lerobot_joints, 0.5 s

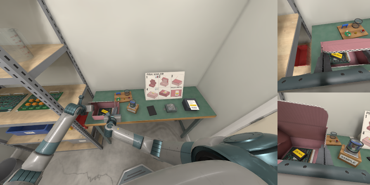R joints 17 -4 -53 81 -54 -71 78, 657 26 922, 90 -23 -37, -26 -97 -1, 2. L joints 27 30 -35 100 26 -70 25, 701 222 948, 58 -14 -80, -21 -98 2, 2. Torso joints 910. Base. Head -18 46. Camera 131 -22 1636, 66 -21 -72, -31 -95 0
{"right_j1.pos": 17.1, "right_j2.pos": -4.1, "right_j3.pos": -52.9, "right_j4.pos": 81.0, "right_j5.pos": -54.0, "right_j6.pos": -71.1, "right_j7.pos": 77.9, "right_grip.pos": 1, "left_j1.pos": 27.2, "left_j2.pos": 29.8, "left_j3.pos": -35.0, "left_j4.pos": 99.6, "left_j5.pos": 25.9, "left_j6.pos": -70.4, "left_j7.pos": 24.9, "left_grip.pos": 1, "t1.pos": 910.0, "forward.pos": 0.0, "left.pos": 0.0, "turn_left.pos": 0.0, "pan.pos": -17.9, "tilt.pos": 46.1}

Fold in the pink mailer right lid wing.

{"right_j1.pos": 16.8, "right_j2.pos": -3.8, "right_j3.pos": -53.7, "right_j4.pos": 80.0, "right_j5.pos": -55.9, "right_j6.pos": -70.1, "right_j7.pos": 79.6, "right_grip.pos": 0, "left_j1.pos": 25.9, "left_j2.pos": 30.4, "left_j3.pos": -34.8, "left_j4.pos": 100.2, "left_j5.pos": 25.0, "left_j6.pos": -68.1, "left_j7.pos": 24.6, "left_grip.pos": 0, "t1.pos": 910.0, "forward.pos": 0.0, "left.pos": 0.1, "turn_left.pos": 0.0, "pan.pos": -17.9, "tilt.pos": 46.1}
